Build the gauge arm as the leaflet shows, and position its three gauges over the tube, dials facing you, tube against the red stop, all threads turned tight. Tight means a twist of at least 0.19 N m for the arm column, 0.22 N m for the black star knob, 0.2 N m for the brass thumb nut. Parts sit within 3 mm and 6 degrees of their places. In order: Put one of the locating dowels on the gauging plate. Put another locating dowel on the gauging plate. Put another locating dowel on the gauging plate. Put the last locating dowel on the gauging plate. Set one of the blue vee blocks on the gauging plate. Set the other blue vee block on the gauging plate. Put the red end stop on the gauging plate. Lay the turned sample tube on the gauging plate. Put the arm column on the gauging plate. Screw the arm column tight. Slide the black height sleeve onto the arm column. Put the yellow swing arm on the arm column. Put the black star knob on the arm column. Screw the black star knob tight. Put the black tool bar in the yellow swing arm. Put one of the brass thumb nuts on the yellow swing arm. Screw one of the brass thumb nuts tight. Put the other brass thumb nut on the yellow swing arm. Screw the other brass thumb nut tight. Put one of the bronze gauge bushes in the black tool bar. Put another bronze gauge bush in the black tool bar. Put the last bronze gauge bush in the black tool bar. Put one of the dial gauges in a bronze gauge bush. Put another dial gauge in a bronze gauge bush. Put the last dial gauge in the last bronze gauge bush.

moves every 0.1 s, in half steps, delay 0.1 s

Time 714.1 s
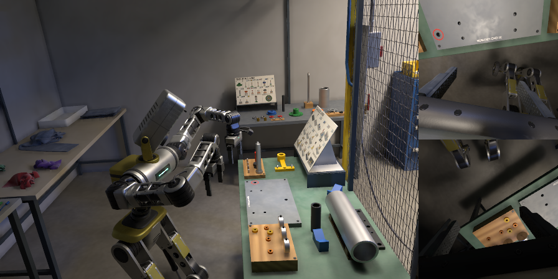C520 R491676575500600500541500591110e462642512 L517679654500600500459500409110e473633711

hold
R500494500 L500494500
R500480500e500480500 L500480500e500480500
R500464500e500464500 L500464500e500464500
R500458500e500458500 L500456500e500458500
R500462500e500460500 L500462500e500460500
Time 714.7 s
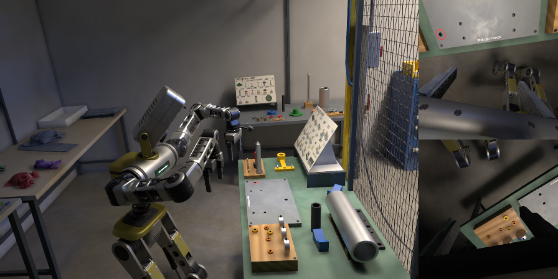C520 R491671575500600500541500591110e462637512 L517673654500600500459500409110e473629710

R500470500e500468500 L500472500e502468501
L500488500
hold
hold
hold
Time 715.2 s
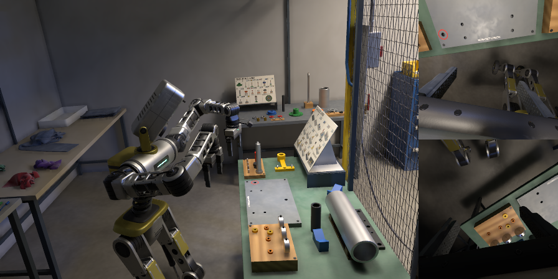C520 R491666575500600500541500591110e463631512 L517669654500600500459500409110e473622711

L500498500
hold
L502500501
L503502503498500499500
L508504506497498495500
L511506509495498493500
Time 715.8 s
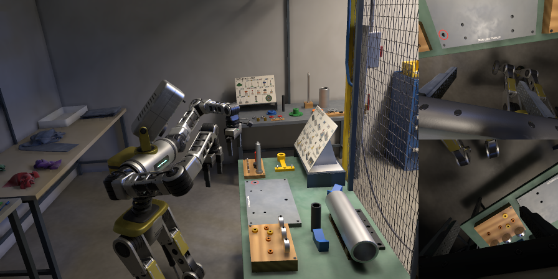C520 R491666575500600500541500591110e462631512 L517669654500600499459500409110e473623711

L512508510494498492500e494532513
L515510507495498491500e494532513
L517512501495500488500e502542510
L521514497493502486500e506550508
L523512491493504486500e512550505
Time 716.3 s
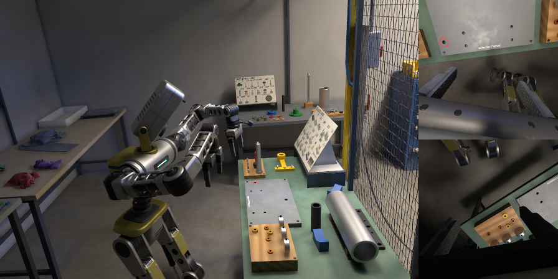C520 R491666575500600500541500591110e462631512 L521671656508600495461498408110e472633714

L525510482493506486500e520548498
L526508475494508485500e526546493
L526504469496508483500e530544489
L525498464496510483500e531540484
Re499498502 L525496461497510485500e534528481
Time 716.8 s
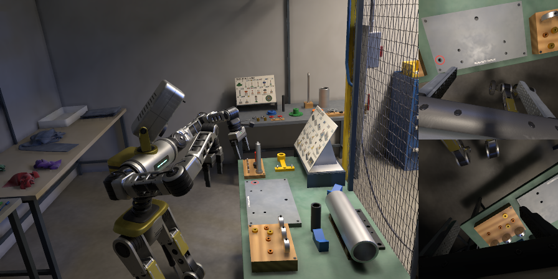C520 R491666575500600500541500591110e462631512 L528673651522597488455499411110e478646713

L525492461498510483500e532518480
L523486460500510482500e534514479
L515486466502510486500e529508480
L511490475501508490500e520504485
L508492484501504493500e512502495
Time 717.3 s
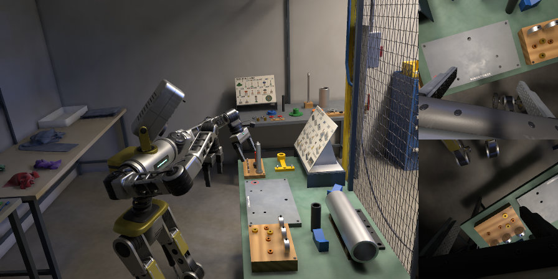C520 R491666575500600500541500591110e462631512 L534671641534593484447505415110e486651708

L505496491500502497500e505500497
Le503502497
hold
hold
hold
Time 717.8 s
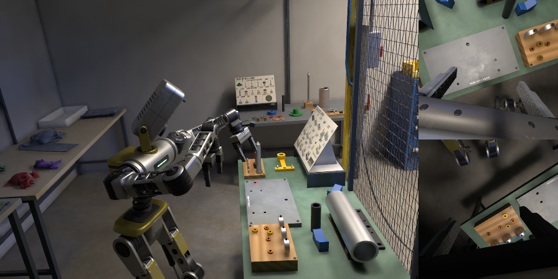C520 R491666575500600500541500591110e462631512 L535670639537592483445507417110e488652707

B501500502
B504500514
L500500500 B508500531
L500500503 B513501547
R502500504 B515501554
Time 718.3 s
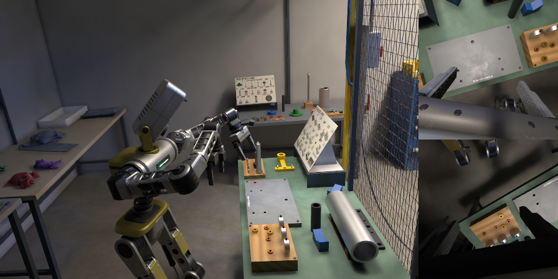C520 R494666579500600500535500594110e468631514 L534670645538592486451507413110e485652709

B515501552
R500500500 B511500541
B506500524
L498500499 B503500510
R497500497 L500500497 B506500510
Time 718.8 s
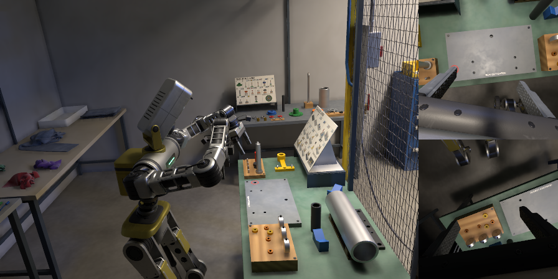C520 R503666590500600500521500598110e488631523 L532670662539592491464507407110e472652718

B513500522
L502502501 B520501536
R503500503 B526501548
L500500503 B531501557
R502500501 B535502564
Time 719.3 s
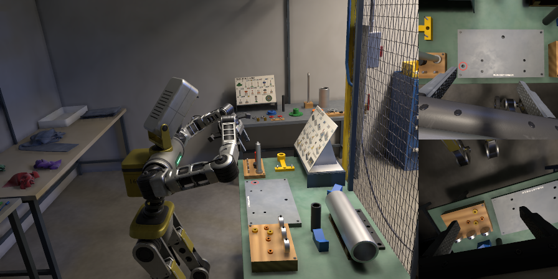C520 R511666598500600500511500599110e503631529 L533670672540592496474507404110e468652722

B538503570
B541503574
L499500502 B542503576
B541503576
B539503573
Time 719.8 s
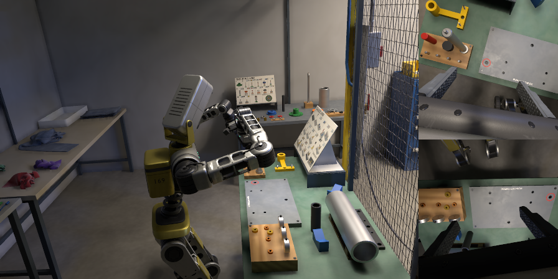C520 R529666621500600500484500599110e540631553 L531670698540592506500507400110e454651729

B536502568
B533502561
B529501552
B523501542
L500500500 B517501531
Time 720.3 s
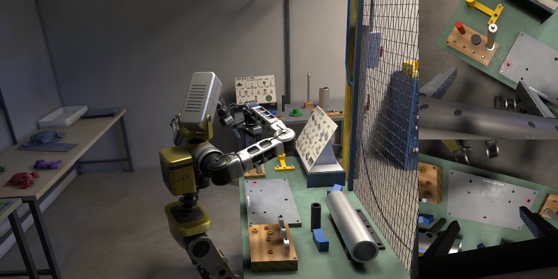C520 R539666646500600500460500592110e567631582 L522670721537592516525507403110e440651733

L498500499501500498500 B510500520
L501500498
R500500497
L501498498
hold
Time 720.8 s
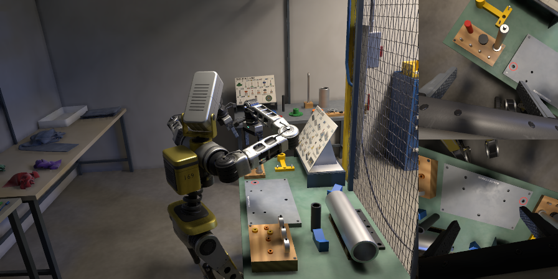C520 R541666652500600500454500589110e572631591 L519670726536591519531507405110e436651733

hold
hold
R501500498 L500502500
R509500486e504488483 L506516502
R519502471501500498500e509474458 L513534506499500502500
R535502451504502495500e514468431 L521560509497502503500
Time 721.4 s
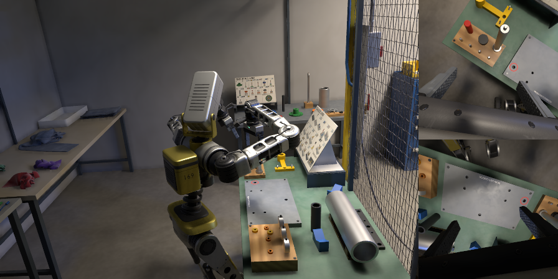C520 R541666651500600500454500589110e573630589 L520672727537591519531507405110e436652733

R548504433504502495500e518482413 L529582512496504505460
R554504423505504494500e518500403 L534594513495504506460
R556506417505504491500 L535598514495504506460
R559504417506504490500 L534600515494506508462
R559504419507506488500 L533598514492508509500
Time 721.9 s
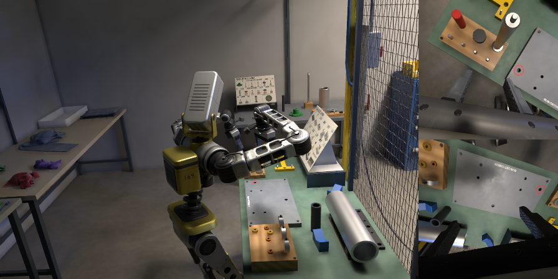C520 R556667631507600505457498590110e577627566 L528696731532594513527504404044e440658733

R559506419507506485500 L535598514494506510500
R559504417508506484500 L535598514495504509500
R559504417508506484500 L529598512495504506500
R561504418508506484500e462520398 L525592511497504503500
R559504419507506485500 L516570508499502502500
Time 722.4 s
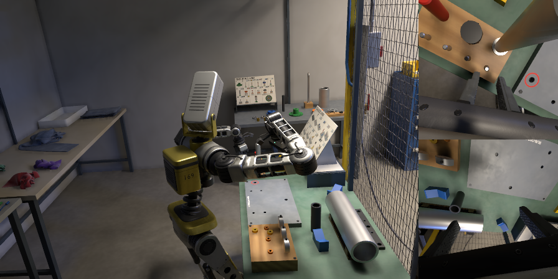C520 R571668611520597512461496592110e574634536 L536721734525597506522500402032e451670732

R558504418506506487500 L507546504
R558504418506504487500 L502522501
R558504418505504488500
R557502420505504491500
R552504426502504494500
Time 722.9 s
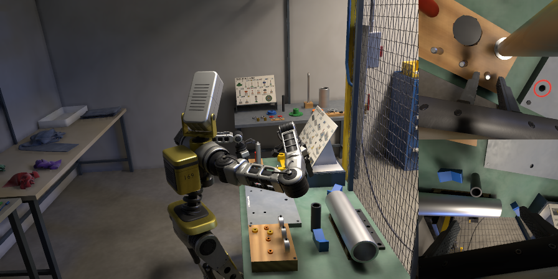C520 R589670586533593518465495593110e560641511 L539732735524597505521500402032e453675730

R539504444501502496500
R525502464 L500500500
R513500482500502497500
hold
R500500500500500500500
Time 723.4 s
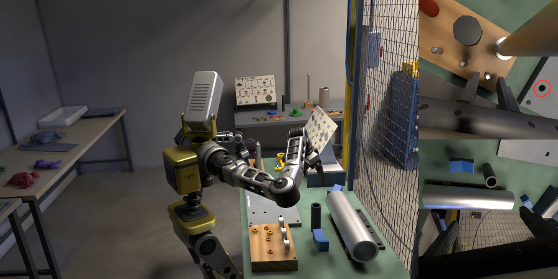C520 R596670575536591519466494594110e551644502 L539732735524597505521500402032e453675730

hold
hold
L500516500
L500530500500500503500
L501532498
L503524500
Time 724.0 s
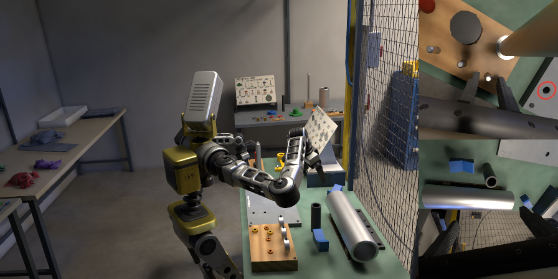C520 R596670575536591519466494594110e551644502 L539735735523597505521500402032e454676730

L500514500
hold
L500500500
hold
L500500500500500500468
hold
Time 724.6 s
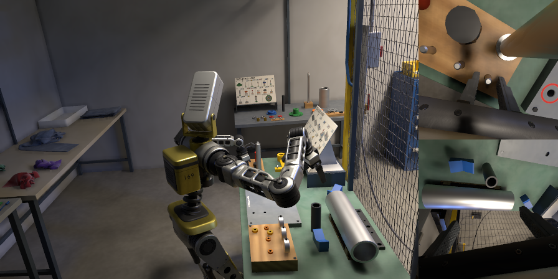C520 R596670575536591519466494594110e551644502 L539739735523597505521500402032e455677729

L500500500
hold
L500498500
L500486500
L500472500
L501458490
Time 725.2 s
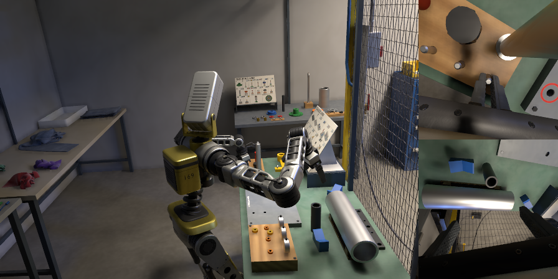C520 R596670575536591519466494594110e551644502 L539738735523597505521500402011e454677730

L499452476
L497460448500502500500
L496476421500504500500
L497488407500504500500e508504499
L497496401498506499500
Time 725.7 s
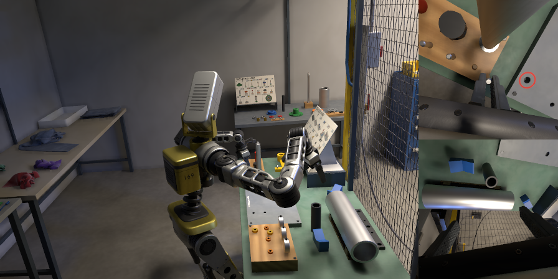C520 R596670575536591519466494594110e551644502 L538727724523597505520501402011e454675730

L497498401498506499500
L494502401499506502500
L495500402500506500500
L495500402
L496504405498504499500
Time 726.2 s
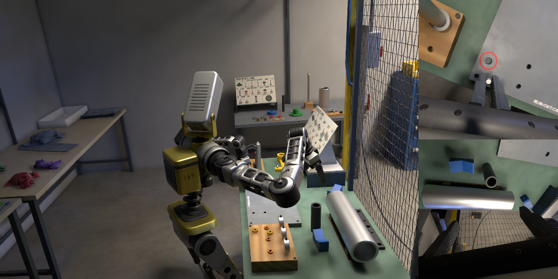C520 R596670575536591519466494594110e551645502 L537727700524597504515500401011e460680728

L496508414
L496514439499502502500
L497518466
L499514486
hold
